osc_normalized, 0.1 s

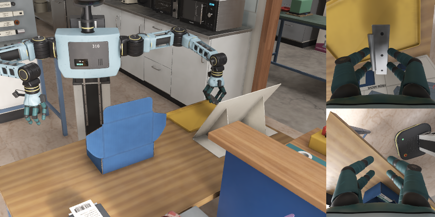R 420 -235 160, 0 0 -100, -94 34 0, 28, tips 19 -22 131, 19 22 131, -19 22 131, -19 -22 131. L 235 648 120, 0 0 -100, -11 99 0, 35, tips 19 22 129, 19 -29 130, -19 -28 130, -19 23 129. Base. Camera 1788 33 890, -87 19 -45, 19 98 3

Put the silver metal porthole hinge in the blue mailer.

[0.000, 0.000, 0.000, 0.000, 0.000, 0.000, 0.49, 0.000, 0.000, 0.000, 0.000, 0.000, 0.000, 0.000, 0.000, 0.000, 0.000, 0.000, 0.000, 0.066, -0.131, -0.003, -0.008, 0.007, -0.076, 0.64, 0.000, 0.000, 0.000, 0.000, 0.000, 0.000, 0.000, 0.000, 0.000, 0.000, 0.000, 0.000, 0.000, 0.000, 0.000]
